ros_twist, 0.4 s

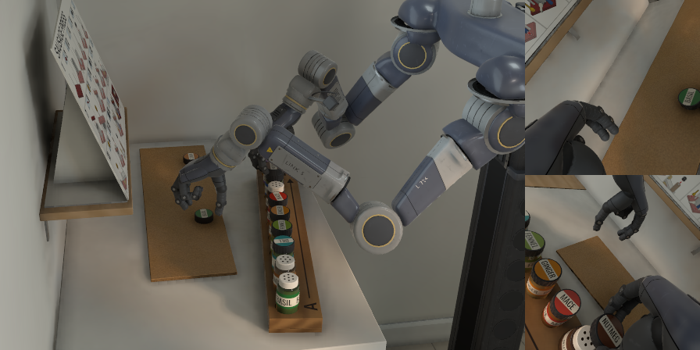R 441 -89 1010, 0 0 -100, 95 31 0, 34, tips 14 22 124, 23 71 125, 5 71 125, -10 42 56, -22 41 51. L 618 46 998, 0 0 -100, -83 56 0, 57, tips 15 -10 124, 24 -83 125, 6 -83 125, -10 -40 66, -21 -39 60. Base. Camera 759 1364 1772, -17 -87 -47, -98 18 3

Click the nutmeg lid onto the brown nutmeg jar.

right_twist: {linear: {x: -0.013, y: 0.008, z: -0.077}, angular: {x: 0.01, y: -0.01, z: -0.01}}
right_gripper: {position: 0.019}
right_thumb: {thumb_x: 0.003, thumb_y: 0.000, thumb_z: 0.000}
right_index: {index_x: 0.000, index_y: 0.000, index_z: 0.000}
right_middle: {middle_x: 0.000, middle_y: 0.000, middle_z: 0.000}
right_ring: {ring_x: 0.001, ring_y: 0.004, ring_z: -0.001}
right_little: {little_x: 0.000, little_y: 0.000, little_z: 0.000}
left_twist: {linear: {x: 0.000, y: 0.000, z: 0.000}, angular: {x: 0.00, y: 0.00, z: 0.00}}
left_gripper: {position: 0.057}
left_thumb: {thumb_x: 0.000, thumb_y: 0.000, thumb_z: 0.000}
left_index: {index_x: 0.000, index_y: 0.000, index_z: 0.000}
left_middle: {middle_x: 0.000, middle_y: 0.000, middle_z: 0.000}
left_ring: {ring_x: 0.000, ring_y: 0.000, ring_z: 0.000}
left_little: {little_x: 0.000, little_y: 0.000, little_z: 0.000}
cmd_vel: {linear: {x: 0.000, y: 0.000}, angular: {z: 0.000}}
